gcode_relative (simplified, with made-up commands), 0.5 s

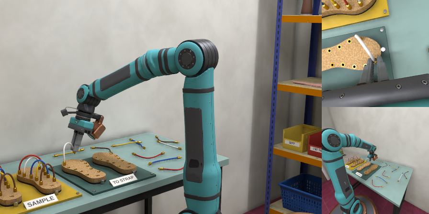R 581 220 82, -3 35 -94, 100 8 0, 10. Camera -980 1003 627, 77 -61 -21, -62 -79 1

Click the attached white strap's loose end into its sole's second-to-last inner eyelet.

G91 G1 X-56.4 Y-12.7 Z-0.8 A11.0 B-0.4 C-34.3 S0.4
